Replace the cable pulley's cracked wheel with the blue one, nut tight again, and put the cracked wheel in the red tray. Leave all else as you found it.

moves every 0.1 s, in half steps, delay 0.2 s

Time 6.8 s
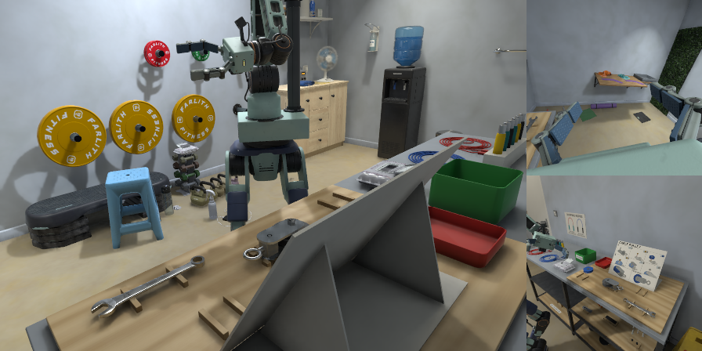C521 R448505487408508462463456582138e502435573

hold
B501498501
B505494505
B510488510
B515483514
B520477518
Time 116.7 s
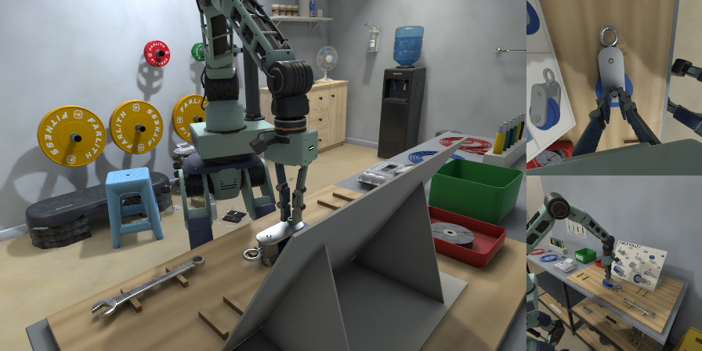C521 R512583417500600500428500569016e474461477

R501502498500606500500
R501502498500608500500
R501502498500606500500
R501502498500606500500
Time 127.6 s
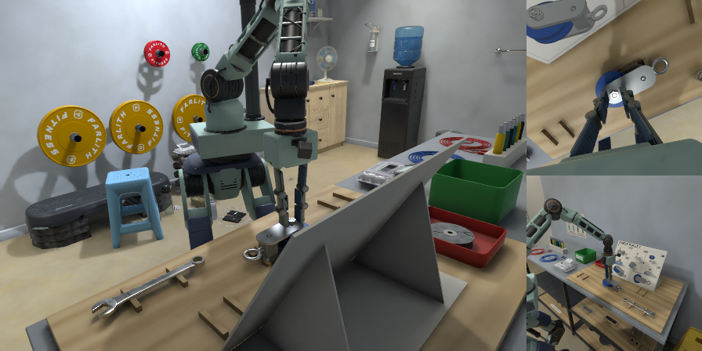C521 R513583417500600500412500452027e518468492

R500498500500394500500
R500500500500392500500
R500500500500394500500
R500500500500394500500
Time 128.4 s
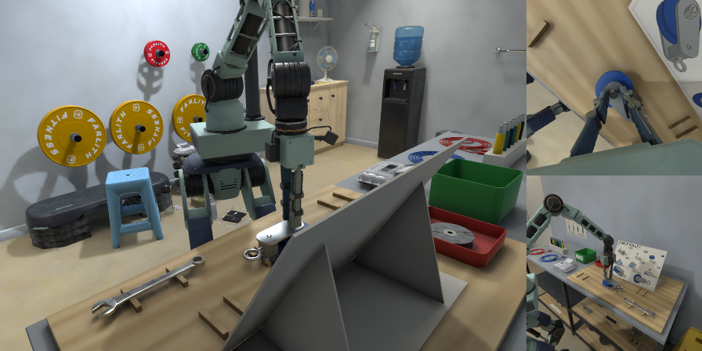C521 R513583417500600500539500408027e506462488

R500500500500394500500
R500500500500394500500
R500500500500394500500
R500500500500394500500
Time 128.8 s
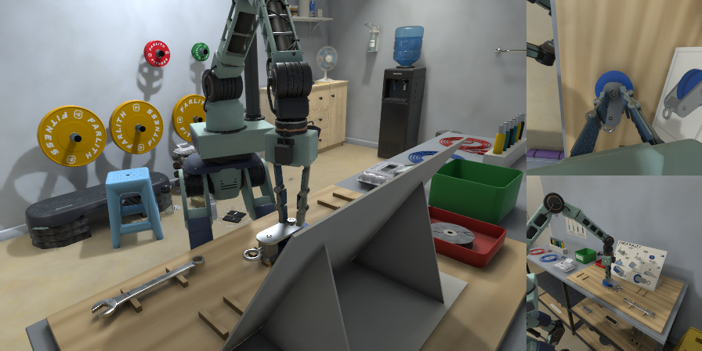C521 R513583417500600500594500466027e499460486

R500500500500394500500
R500500500502394501500
R500500500502394501500
R500500500500394500500
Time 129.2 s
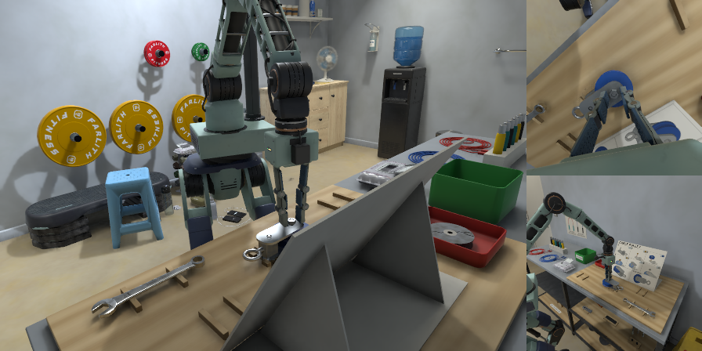C521 R513583417500600499589500546027e491459484

R500500500500392500500
R500500500500392500500
R500500500500394500500
R499500502500394500500
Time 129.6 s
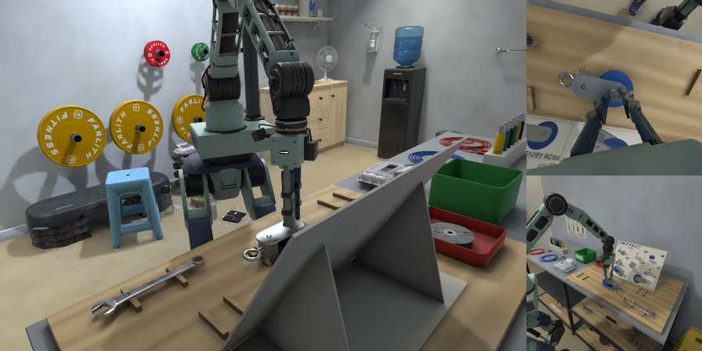C521 R513583417500600500527500596027e485459481

R499500502502394501500e475506490
R500500500502394501500
R501500498500392500500
R500500500500392500500
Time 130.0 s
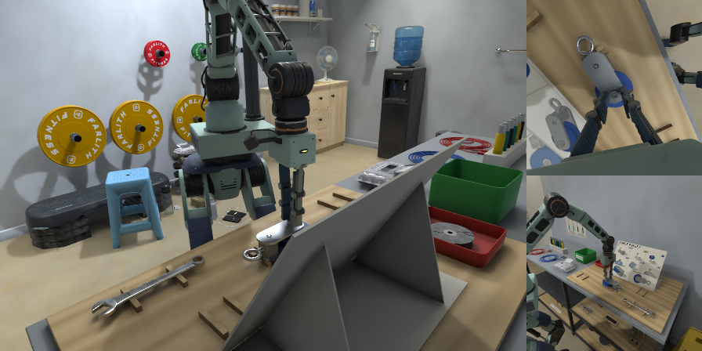C521 R513583417500600500448500586027e478460478

R500500500500394500500
R500500500500394500500
R500500500500394500500
R500500500500398500500
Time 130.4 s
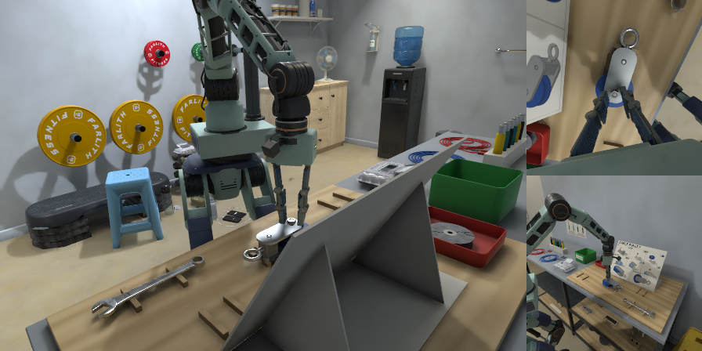C521 R513583417500600500402500520027e471462476

R500502500500424500500
R500500500500458500500
R500500500500482500500
hold
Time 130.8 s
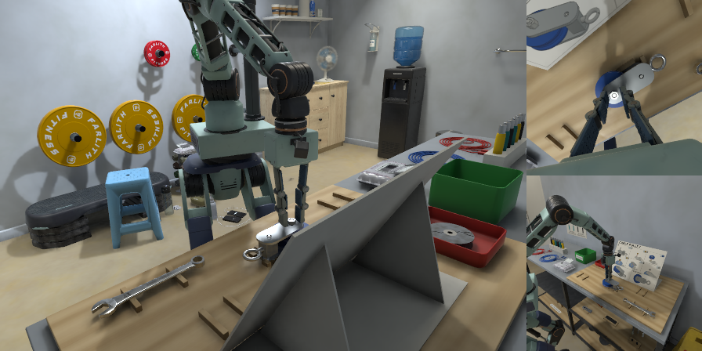C521 R513583417500600500410500456027e465465473

R500500500
R500500500500500500473
hold
R500500500
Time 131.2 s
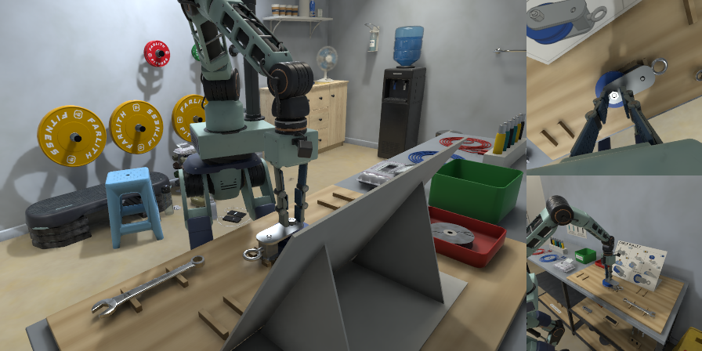C521 R513583417500600500412500452027e464465473

hold
R500500500500508500500
R500500500501546498500
R500500500501586498500
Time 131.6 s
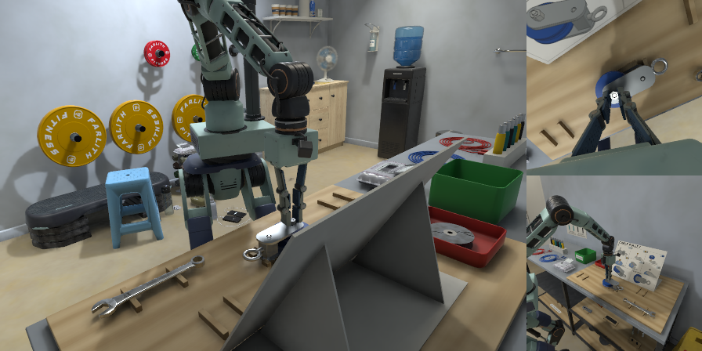C521 R513583417500600500412500453016e464465473

R502500501500602500500
R502500501500606500500
R502500501500608500500
R502500501500608500500
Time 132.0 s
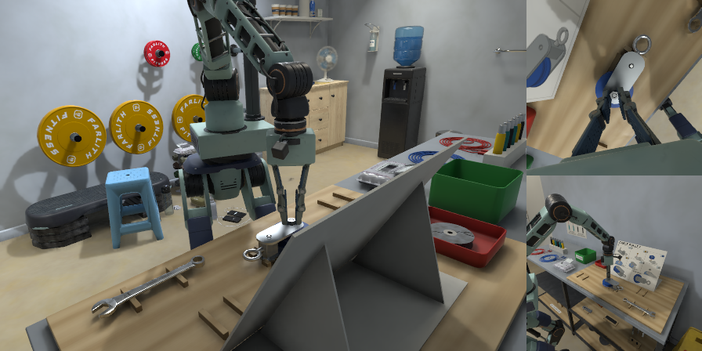C521 R513583417500600500401500515016e469463475

R502500501500606500500
R503500500500606500500
R503500500500606500500
R503500500500608500500
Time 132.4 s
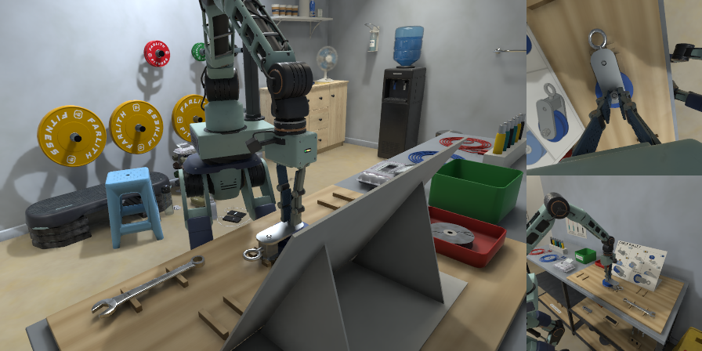C521 R512583417500600500444500583016e476461477

R503500500500608500500
R503500500500606500500
R504500498498606499500
R504500498498606499500
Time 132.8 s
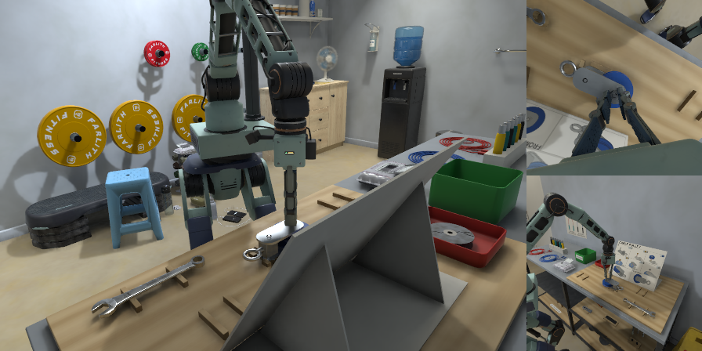C521 R512583417500600500522500598016e483460480

R502500497500606500500
R502500497500606500500
R502500497498608499500
R502500497498608499500e537502514
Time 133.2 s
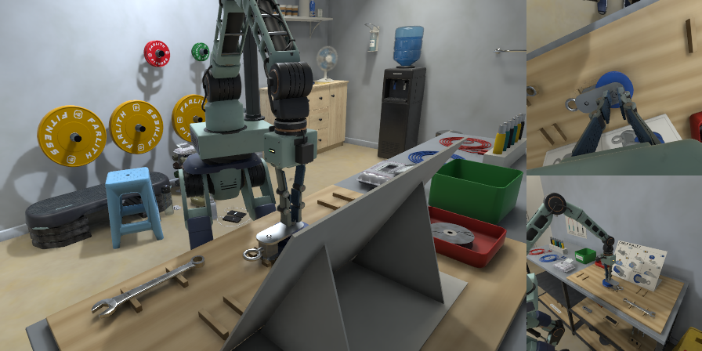C521 R512583417500600501586500551016e489459482

R501500496500606500500
R501500496499606502500
R500502497497606500500
R500502497497606500500
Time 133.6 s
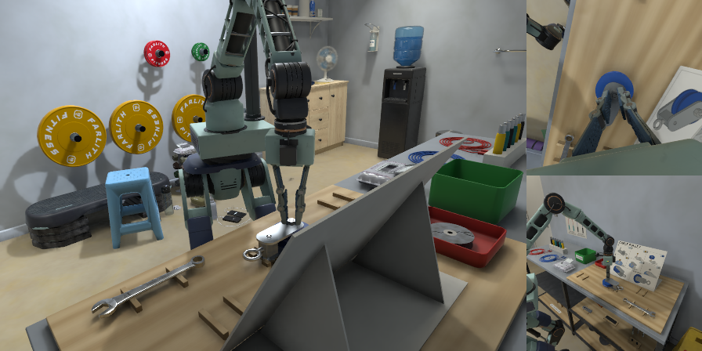C521 R513583417500600501596500471016e497460485

R500502497500606500500
R500502497500608500500
R500502497499606502500
R498502499499606502500
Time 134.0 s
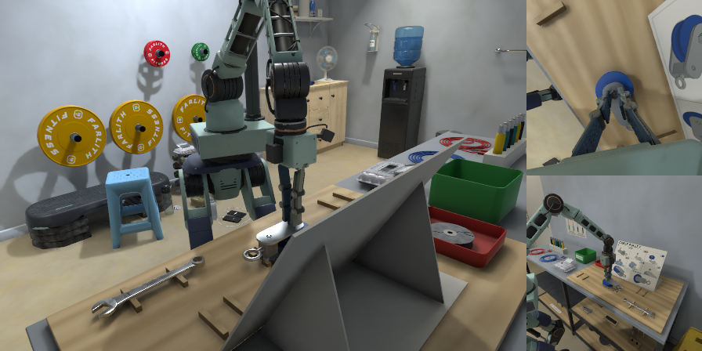C521 R513583417501600500544500410016e503462488

R498502499500606500500
R498502499502608501500
R498502499502608501500
R498502499499600502500
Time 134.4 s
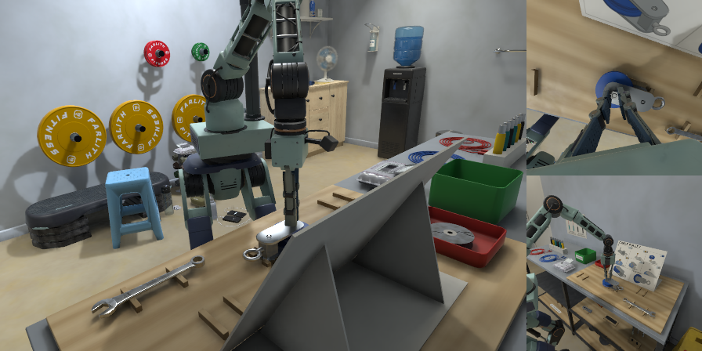C521 R513583417501600500464500407016e510464490

R498502499499576502500
R498502499502544501511
R500502500502520501500
hold
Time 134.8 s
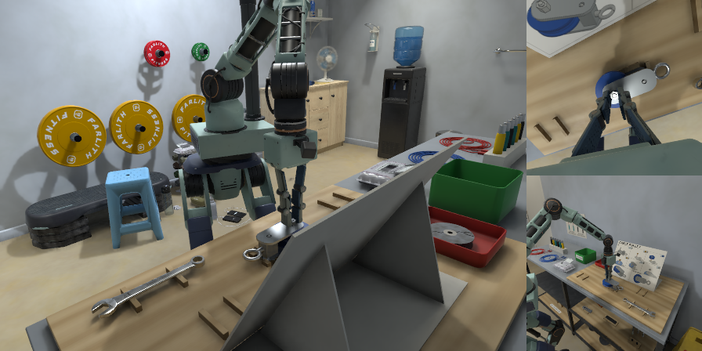C521 R513583417501600500415500447016e517468492

hold
hold
hold
R499500502500454500500
R499500502498410499500
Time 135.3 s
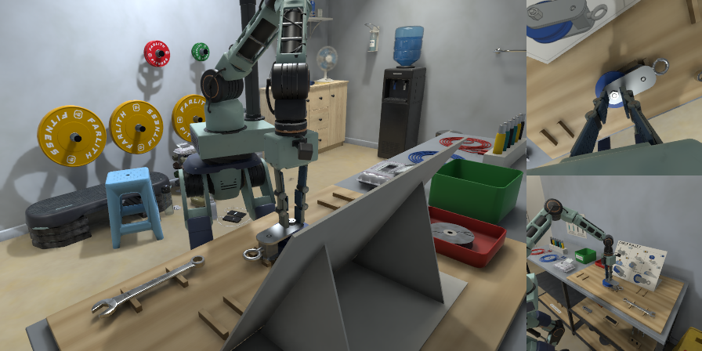C521 R513584417500600500412500452027e518468492

R498498499498394499500
R500498500500394500500
R501500498500394500500
R500500500500392500500e474490491
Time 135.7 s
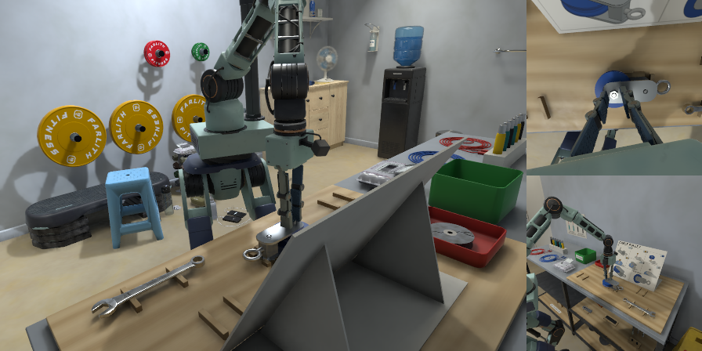C521 R512584417500600500450500413027e512465490

R500498500500392500500
R500500500500394500500
R500500500500394500500
R500500500500394500500
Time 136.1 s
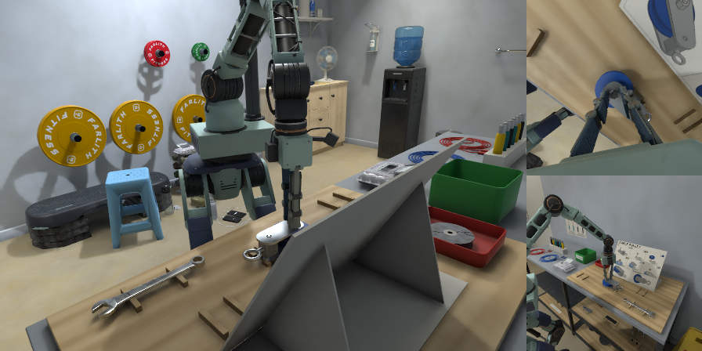C521 R513583417500600500530500405027e506463488

R500500500500394500500
R500500500500394500500
R500500500500392500500
R500500500500392500500
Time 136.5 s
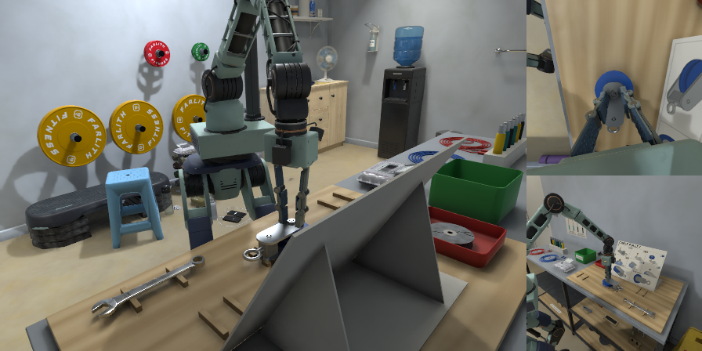C521 R513584417500600500590500456027e499461486

R500500500500392500500
R500500500502392501500
R500500500502394501500
R500500500500394500500
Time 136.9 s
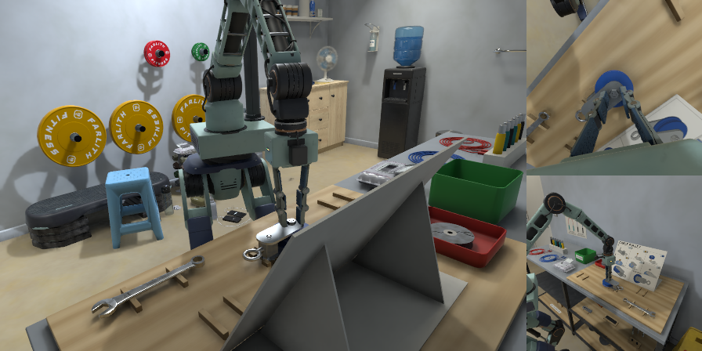C521 R513584417500600499593500536027e492460483

R500498500500392500500
R500498500500394500500
R500500500500394500500
R499502502500394500500
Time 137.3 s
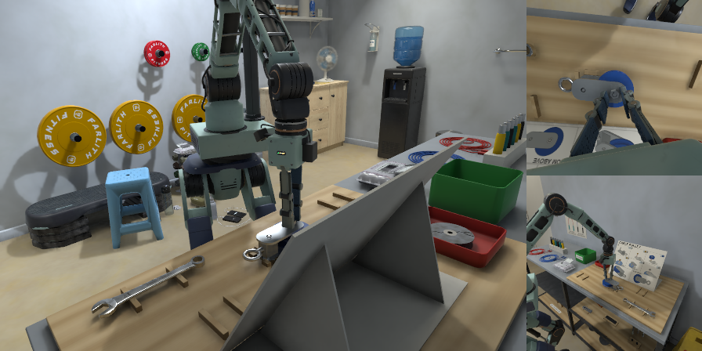C521 R513583417500600500536500593027e485460481

R499502502500394500500
R500500500500394500500
R500500500500394500500
R500500500500392500500
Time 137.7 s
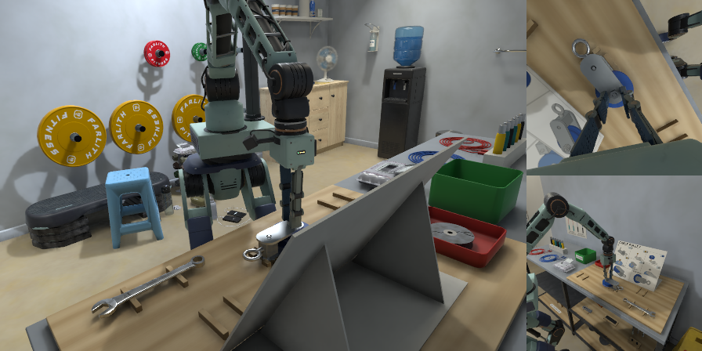C521 R513584417500600500457500590027e478460478

R500500500502392501500
R500500500500392500500
R500500500500394500500
R500500500500398500500
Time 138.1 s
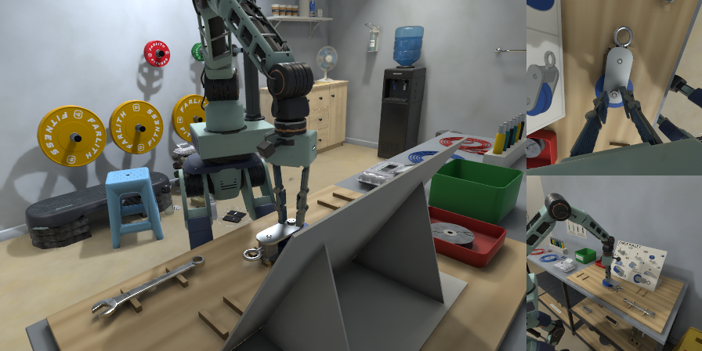C521 R513583417500600500405500530027e471462475

R501500498500426500500
R498500499500456500500
R499500502500482500500
hold
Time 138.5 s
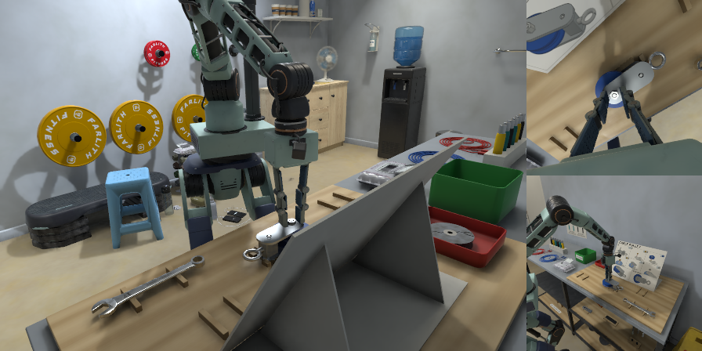C521 R513583417500600500409500460027e465465473

R501500498500500500500
R500500500500500500473
hold
R500500500
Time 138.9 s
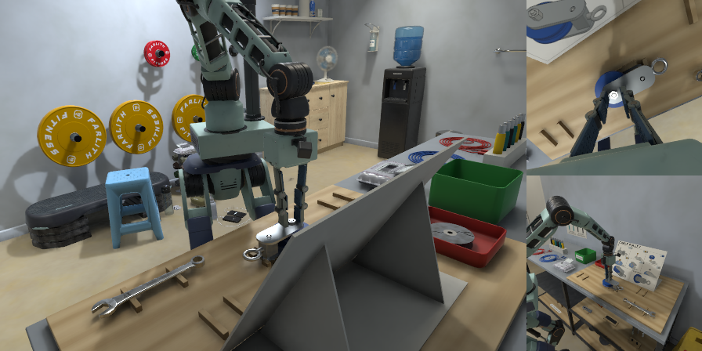C521 R513583417500600500412500452027e464465472

hold
hold
hold
R500500500500508500500
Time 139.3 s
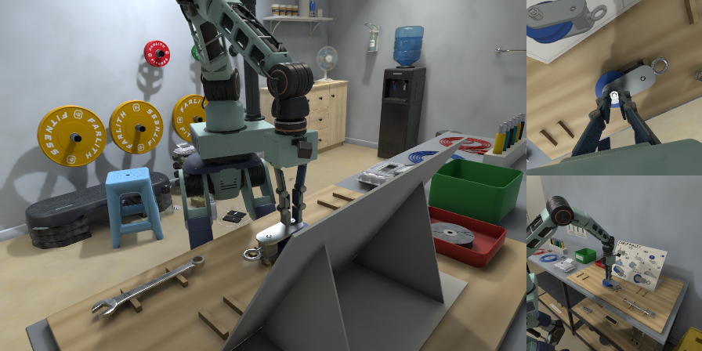C521 R513583417500600500412500452016e464465472

R500500500500546500500
R500500500500586500500
R500500500500604500500
R500500500500610500500
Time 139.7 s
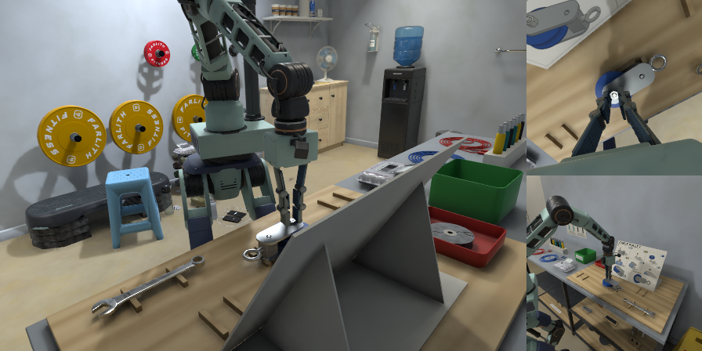C521 R513583417500600500406500466016e465465473

R501502498500608500500
R501502498500608500500e538488515
R501502498500608500500
R501502498500608500500
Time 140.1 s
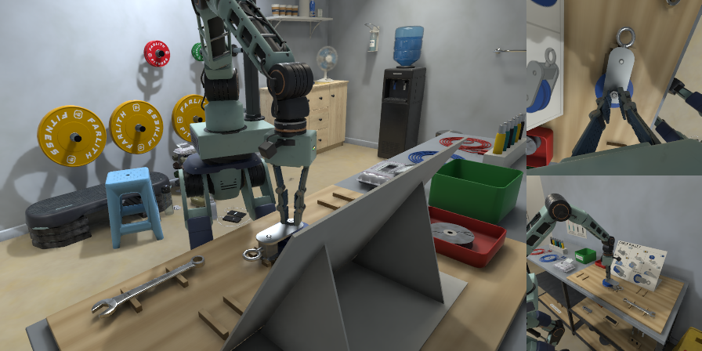C521 R512583417500600500411500545016e472462476

R501502498498606499500
R501502498500608500500
R501502498500608500500
R501502498499606502500
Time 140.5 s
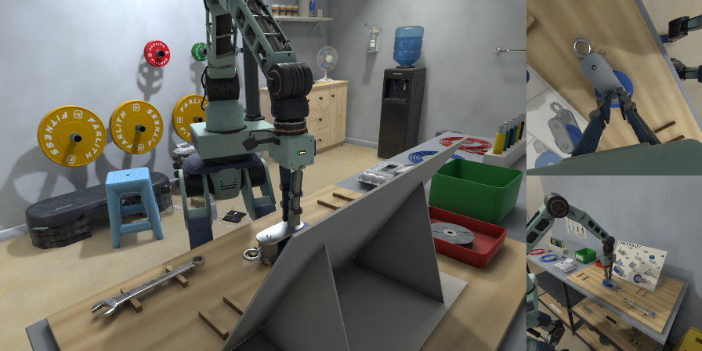C521 R512584417500600500473500596016e479460479

R501502498500606500500
R501502498500608500500
R501502498500610500500
R501502498500608500500
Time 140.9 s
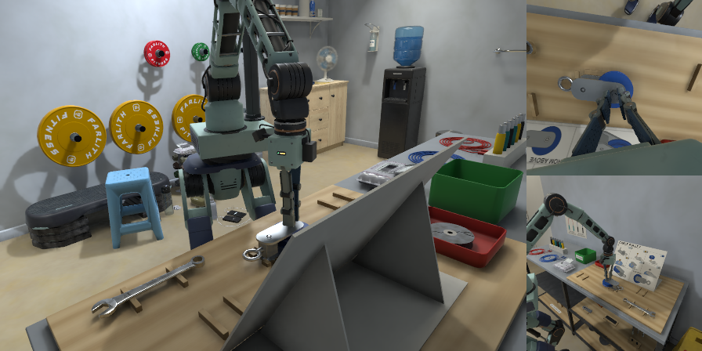C521 R512584417500600500552499586016e486460481

R501502498499606502500
R501502498499608502500
R501502498500606500500
R500502497500606500500
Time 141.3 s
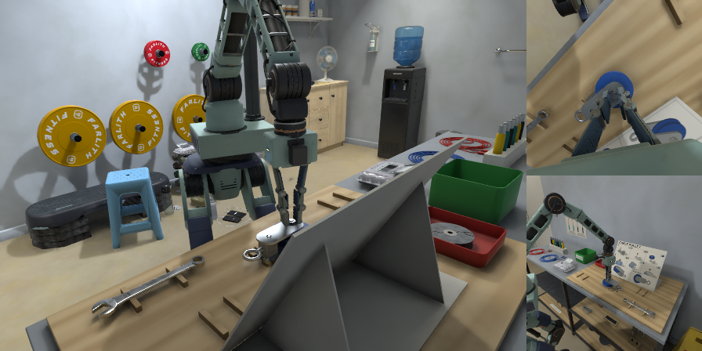C521 R512584417500600500598500519016e493460484

R500502497500608500500
R500502497500608500500
R500502497499608502500
R500502497499608502500
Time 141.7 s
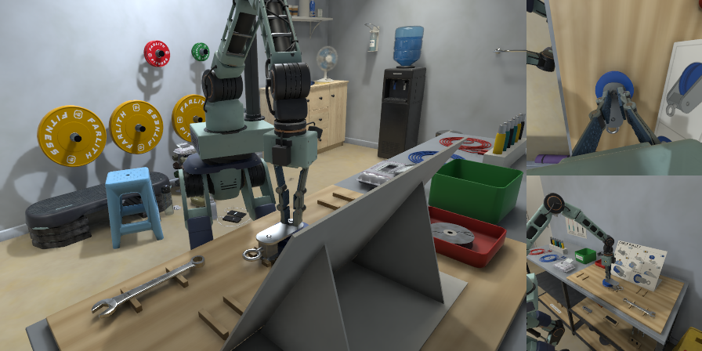C521 R513584417501600500581500441016e500461486

R500502497500608500500
R498502499500608500500e541516512
R498502499499608502500
R500502500500602503500
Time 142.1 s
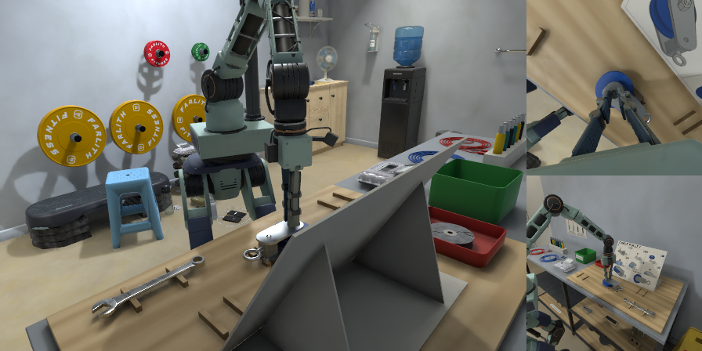C521 R513584417501600500511500401016e507463488

R500502500502576501500
R500502500500544500500
R500502500500520500500
hold
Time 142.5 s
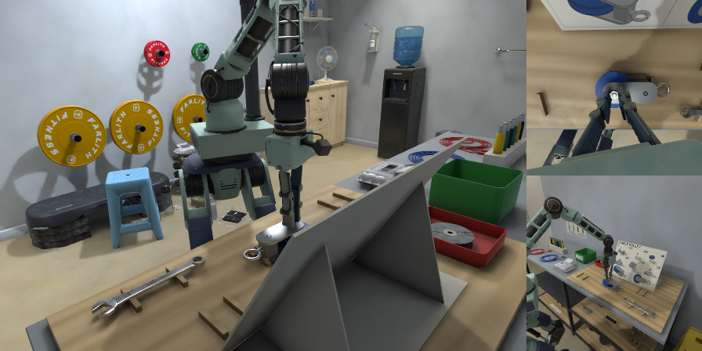C521 R512584417501600500442500418016e514466491

hold
R500502500500500500511
hold
hold
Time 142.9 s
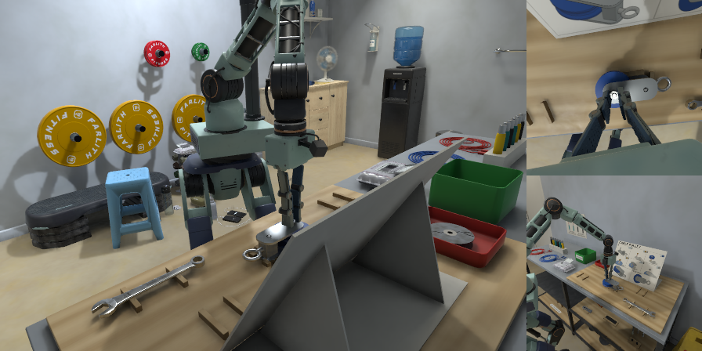C521 R512584417501600500436500424016e515467491

hold
hold
hold
R500492500
R500482500
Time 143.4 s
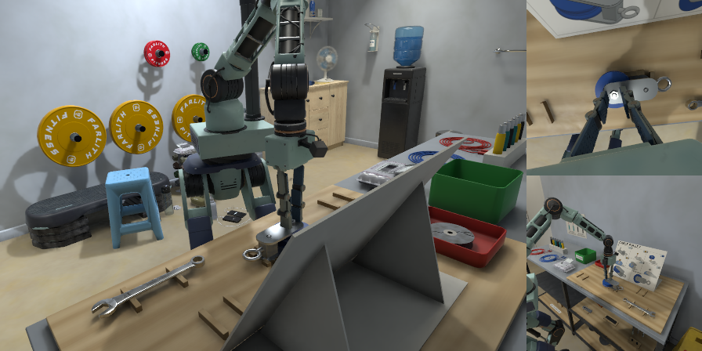C521 R512584417501600500436500424027e515467491

R497468498499494502500
R494460495497486500500
R483462490491468499500
R473472486486448499503
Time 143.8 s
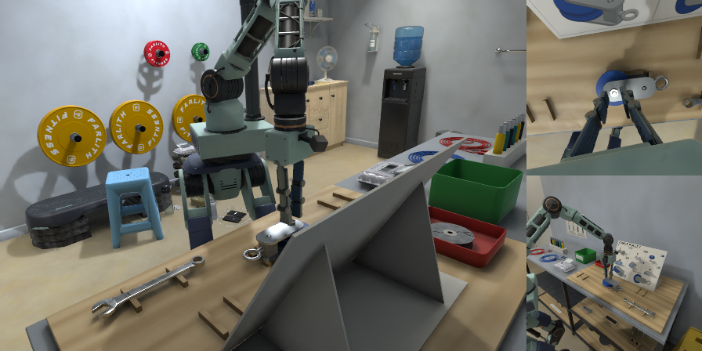C521 R512580417500600500437500422027e514465492

R464486481480428503500
R459494478478414506503
R456498476476410510500
R454498474475410514500
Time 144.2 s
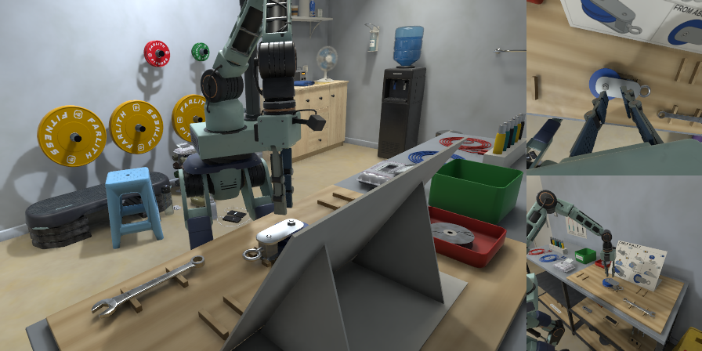C521 R507574413502599489471490405030e506458495

R454498474474410518500
R456500476476410522503
R453502476481410526500
R453506476488412531500
